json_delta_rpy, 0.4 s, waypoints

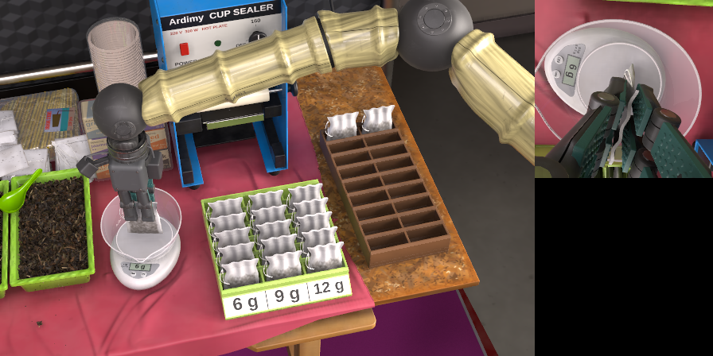R 923 -100 105, 1 0 -100, 43 -90 0, 9. Base. Camera 235 641 1274, 34 -58 -74, -87 -48 -2

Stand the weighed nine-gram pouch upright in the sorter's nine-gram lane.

{"arm": {"position": {"x": -1.0, "y": -1.6, "z": 26.4}, "grip": 0.05}}
